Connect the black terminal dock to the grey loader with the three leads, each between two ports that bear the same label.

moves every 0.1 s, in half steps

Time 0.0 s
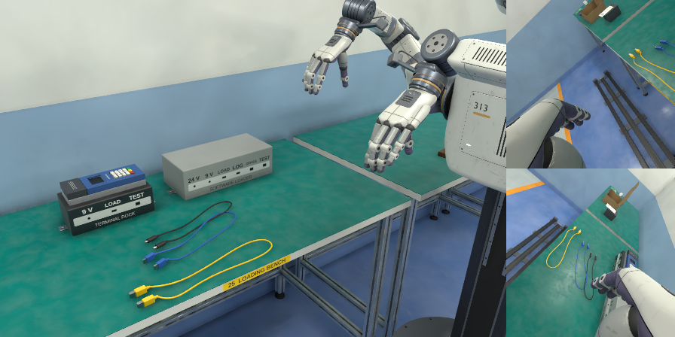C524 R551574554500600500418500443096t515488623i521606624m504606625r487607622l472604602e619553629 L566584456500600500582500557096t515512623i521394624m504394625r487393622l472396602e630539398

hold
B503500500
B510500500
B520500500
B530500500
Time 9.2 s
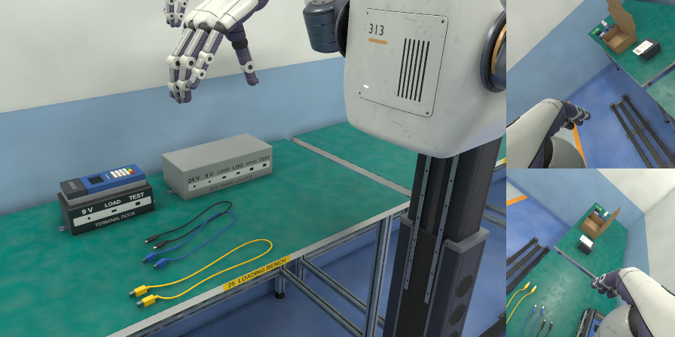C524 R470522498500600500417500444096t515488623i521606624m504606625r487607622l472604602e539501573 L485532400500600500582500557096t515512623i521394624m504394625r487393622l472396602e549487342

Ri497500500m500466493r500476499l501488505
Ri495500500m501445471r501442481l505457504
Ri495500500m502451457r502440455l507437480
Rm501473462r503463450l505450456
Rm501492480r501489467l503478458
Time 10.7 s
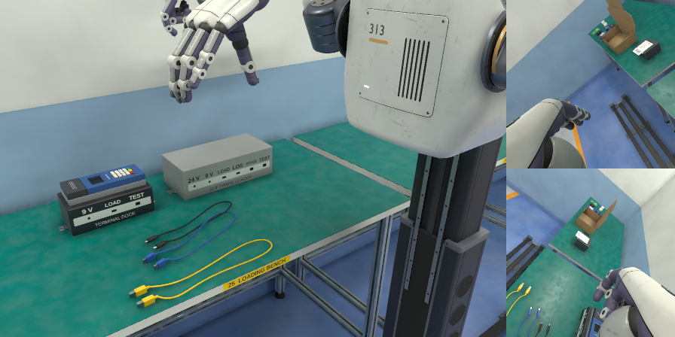C524 R462531496500600499414500449040t515506623i516578611m506543575r490541566l479539560e535500572 L485532400500600500582500557096t515512623i521394624m504394625r487393622l472396602e549487342

R426576486498516500500t500512483i501490493
R422582486496518502500t500510486i501491499
R422582484496518502500t501511492i501495500
R426582486496518502500t501511497i500495500
R432582490498520502500t501509499i500499499
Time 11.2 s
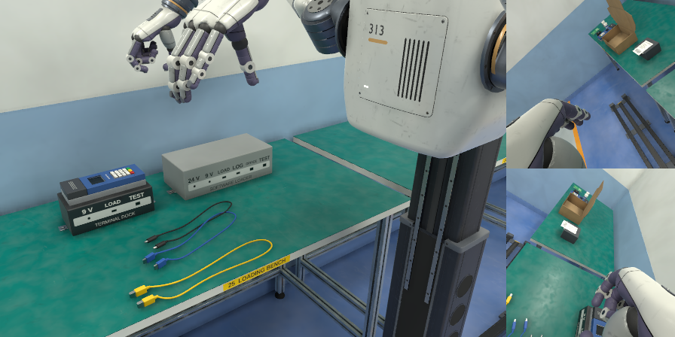C524 R442552492500600496407499463017t516524606i517568608m506543575r490541566l479539560e518499569 L485532400500600500582500557096t515512623i521394624m504394625r487393622l472396602e549487342

R446588495496526502500t500505498i501492497m500500498r500500499l500500498
R462592501496530502500t500502500i500497500m500500499r500499500l501500500
R478596507494534502500
R490596510494538502500t501502501m500500501r500500501l500500501
R496598514494538502500t501505498i501494498m500501500r500501499l500500499
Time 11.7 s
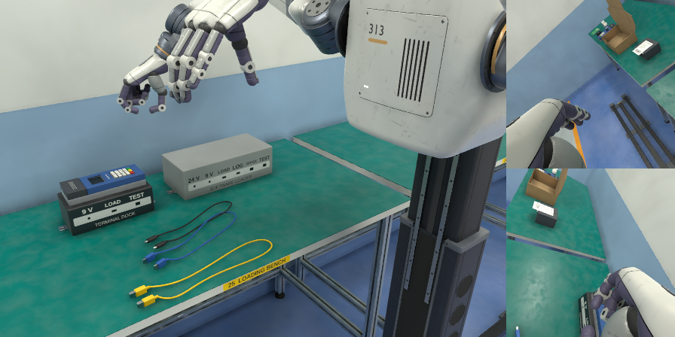C524 R435576493498600492400497491011t517528606i518565607m506543574r490540566l479539560e506505567 L485532400500600500582500557096t515512623i521394624m504394625r487393622l472396602e549487342

R498600514494540502500t501500500i500500501m500500501r500501500l500499500
R498602514494540500500t500500501i500501501l501500500
R496602514494540500500m500500501l500500501
R496600514494540500500
R498602514494540502500
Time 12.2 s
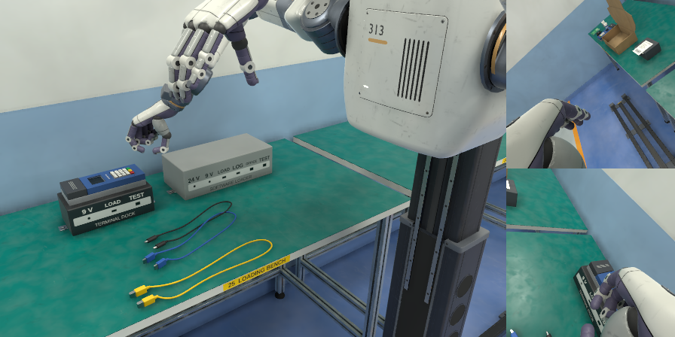C524 R434602497494599488403497526010t517529607i518565608m506543575r490541566l479539560e495515564 L485532400500600500582500557096t515512623i521394624m504394625r487393622l472396602e549487342

R498600514494538502500
R498600514494538500500
R498600514494540500500
R498600512494540500500
R496598510494536500500
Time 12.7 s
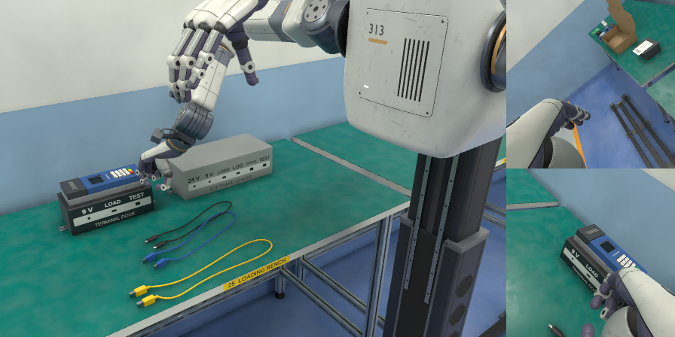C524 R434628500489598485418499557010t517529607i518565608m506543575r490541566l478539560e485531557 L485532400500600500582500557096t515512623i521394624m504394625r487393622l472396602e549487342

R498596510496530500500
R498586508498522502500e479556469
R498580506498512502500e483548470
R496572502498506500500
R498564502
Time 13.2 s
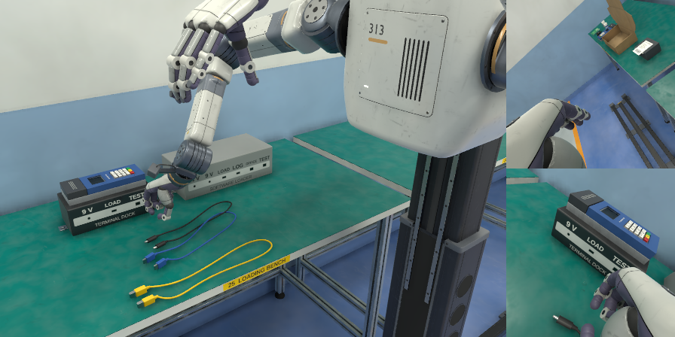C524 R433650502486598484426501568010t517529607i518565608m506543575r490541566l478539560e480546549 L485532400500600500582500557096t515512623i521394624m504394625r487393622l472396602e549487342

R498548500
R498534502
R498516500
R500506500
hold
hold
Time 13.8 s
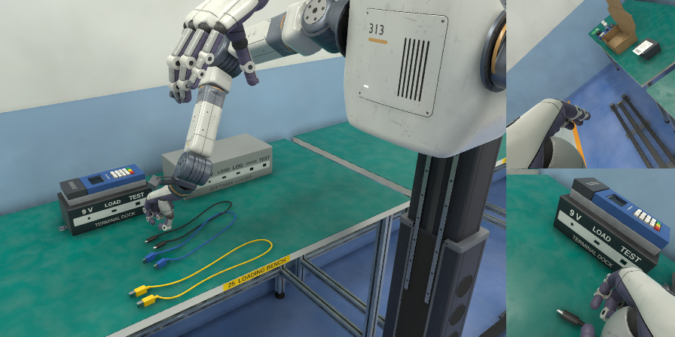C524 R432656502486598484426500568010t517529607i518565608m506543575r490541566l478539560e479551546 L485532400500600500582500557096t515512623i521394624m504394625r487393622l472396602e549487342

hold
Re506506504
Re516514510
Re522520511
R500500500e526524513
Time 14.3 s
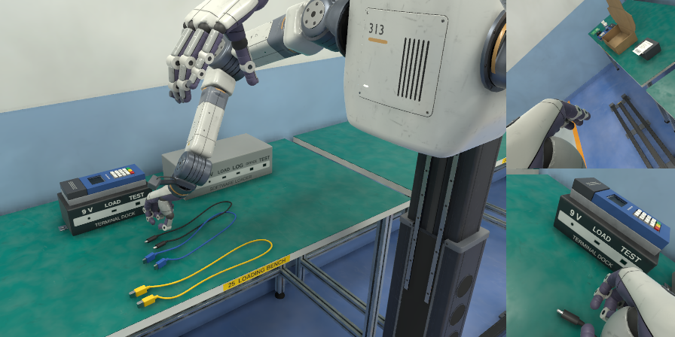C524 R432656502486598484426500568010t517529607i518565608m506543575r490541566l478539560e482553548 L485532400500600500582500557096t515512623i521394624m504394625r487393622l472396602e549487342

Re526524511
Re528526511
Re530528511
Re534532511
Re536534509
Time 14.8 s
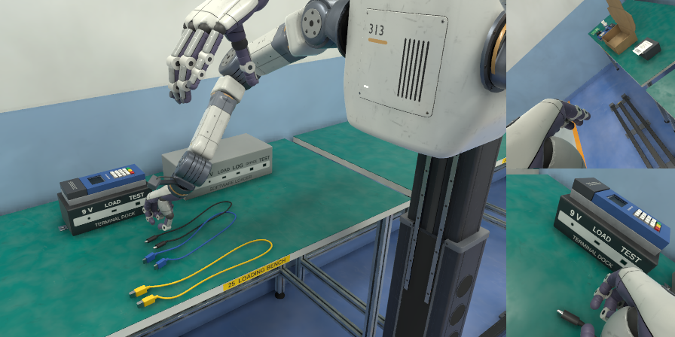C524 R432656502486598484426501568010t517529607i518565608m506543575r490541566l478539560e490560551 L485532400500600500582500557096t515512623i521394624m504394625r487393622l472396602e549487342

Re540536507
Re544540505
Re548544501
Re554550499
Re556552492
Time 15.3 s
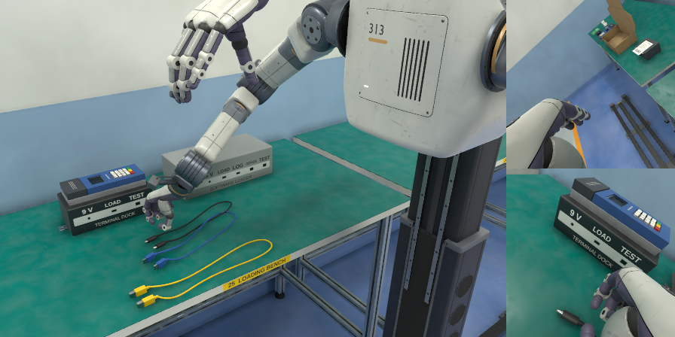C524 R432656502486598484426501568010t517529607i518565608m506543575r490541566l478539560e501570552 L485532400500600500582500557096t515512623i521394624m504394625r487393622l472396602e549487342

Re560556486
R500500498e561558480
Re563560472
Re563560464
R500500500e563558456
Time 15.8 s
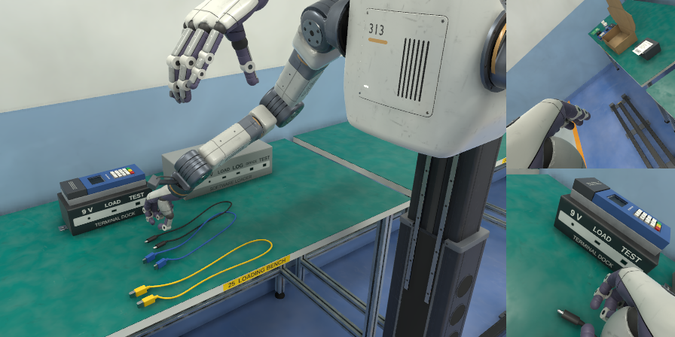C524 R432656502487598484426501568010t517529607i518565608m506543575r490541566l478539560e517585546 L485532400500600500582500557096t515512623i521394624m504394625r487393622l472396602e549487342

Re561556450
Re558556442
Re554552434
Re541538447
R500500500
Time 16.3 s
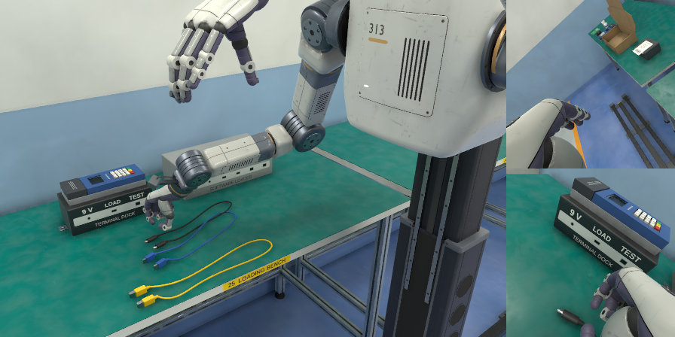C524 R433656502487598484426501568010t517529607i518565608m506543575r490541566l478539560e531598532 L485532400500600500582500557096t515512623i521394624m504394625r487393622l472396602e549487342

hold
hold
hold
hold
R496506496496500496500
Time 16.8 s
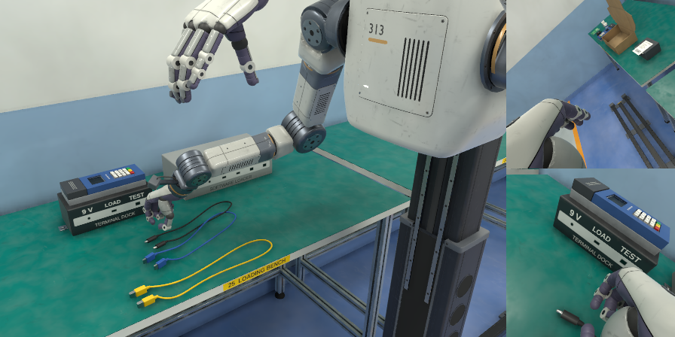C524 R432656502486598484426500568010t517529607i518565608m506543575r490541566l478539560e531598532 L485532400500600500582500557096t515512623i521394624m504394625r487393622l472396602e549487342

R492512494492500490500
R488522494488500486500
R486530494486502484500
R490532494488502488500
R496530496494500494500
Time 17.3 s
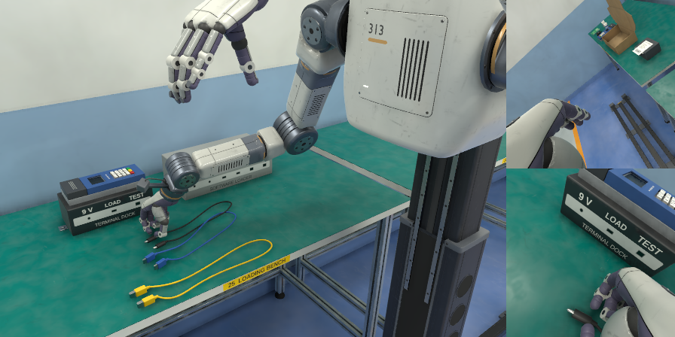C524 R430662500496597475428515567010t517529607i518565608m506543575r490541566l478539560e526599530 L485532400500600500582500557096t515512623i521394624m504394625r487393622l472396602e549487342

R500522498
R502514500
R500506500
hold
Ri499501500
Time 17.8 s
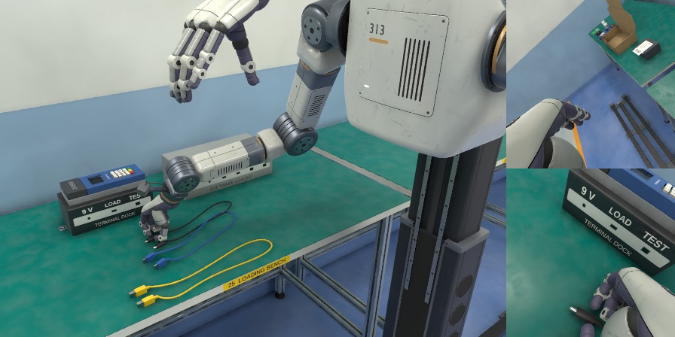C524 R430664500497597474427515567009t517529607i518564607m506543575r490541566l478539560e525599529 L485532400500600500582500557096t515512623i521394624m504394625r487393622l472396602e549487342

R502504500500500498500t500505500i500496501
hold
hold
Rt500502499i500495500
R502506498t500497500i501495500
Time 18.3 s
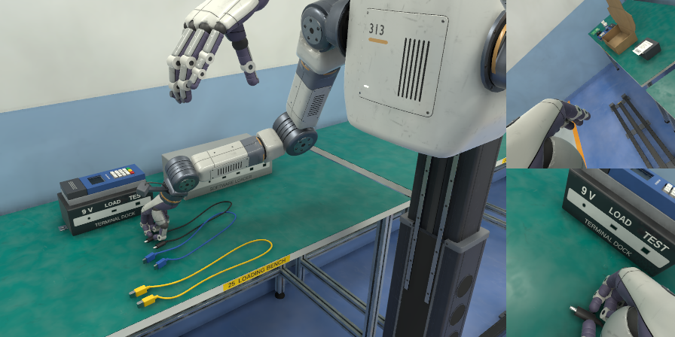C524 R430664500497597474427516567003t517534607i518560608m506543574r490541566l478539560e525599529 L485532400500600500582500557096t515512623i521394624m504394625r487393622l472396602e549487342

Rt500496500i501495500
Ri501495500
Ri500495500
Ri500495500
Rt500502499i500499499
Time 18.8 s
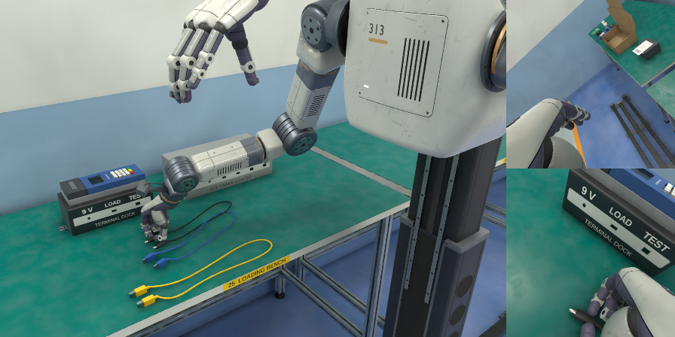C524 R430664500497597474427515567004t517530607i519554608m506543574r490541566l478539560e525599529 L485532400500600500582500557096t515512623i521394624m504394625r487393622l472396602e549487342

Rt501504498i501498498m500500498r500500499l500500498
Rt501507498i501496497m500500497r500500497l501500497
Rt501505498i501495497m500500497
R502500498t500505498i501494497m500500497r500500497l501501497
R502498498i501493497m500500497r500500497
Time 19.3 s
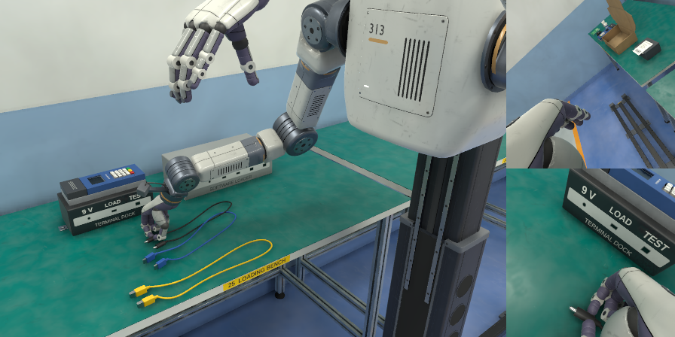C524 R430664500497597474427516567000t518534606i519555608m506543571r490541563l479540556e525599529 L485532400500600500582500557096t515512623i521394624m504394625r487393622l472396602e549487342

R500492500m500500497l501500498
R500482500t500502499i501494497m500500497r500500497l500500498
R500472502t500501499i501496498m500500497l500500498
R500470500t499501499r500501498
R500472500m500501499l500501499
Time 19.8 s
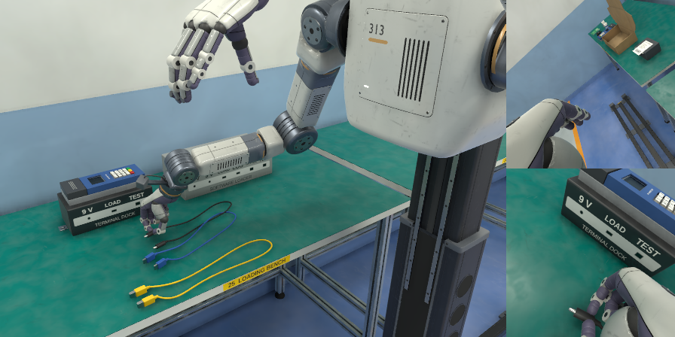C524 R430660500497597474428516567000t518534606i519555609m506543566r490541559l479540553e525598530 L485532400500600500582500557096t515512623i521394624m504394625r487393622l472396602e549487342

R500480500l500501500
hold
R498496500
hold
hold
R500500500
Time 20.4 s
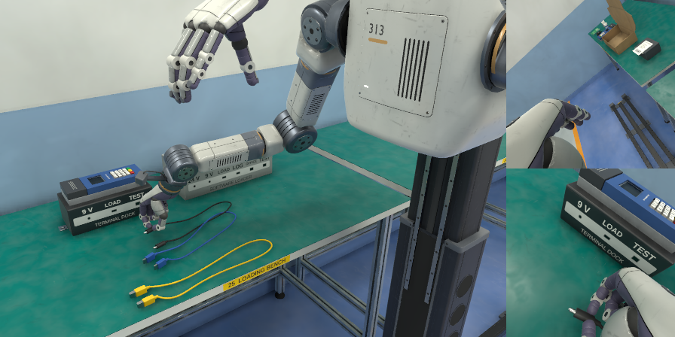C524 R430657500497597474428516567001t518534606i519555609m506544566r490541559l479541553e525598531 L485532400500600500582500557096t515512623i521394624m504394625r487393622l472396602e549487342

R502498502498502500500t500503498i501494496
R506494508496508500500t500505497i501492495m500500499r499501499l500500499
R510486516492516502500m500500498r499501498
R517478522488524502500t500506497i501490495l500501498
R523472529484528500500m500501498r500501498e532500507
